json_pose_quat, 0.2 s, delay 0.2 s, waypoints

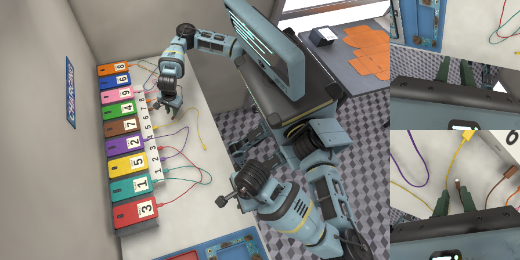R 480 -197 923, 1 1 -100, 74 -67 0, 27. L 370 342 1092, 1 2 -100, -2 -100 -2, 23. Base. Camera 566 494 1857, -15 -51 -85, -96 29 0
{"right": {"position": [0.480, -0.197, 0.923], "rotation": [0.003, -0.913, -0.407, -0.004], "gripper": 0.027}, "left": {"position": [0.370, 0.342, 1.092], "rotation": [0.008, -1.000, 0.012, -0.005], "gripper": 0.023}, "base": [0.000, 0.000, 0.000]}

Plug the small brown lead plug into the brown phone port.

{"right": {"position": [0.479, -0.200, 0.916], "rotation": [0.004, -0.916, -0.401, -0.004], "gripper": 0.023}, "left": {"position": [0.371, 0.343, 1.092], "rotation": [0.010, -1.000, 0.012, -0.010]}}
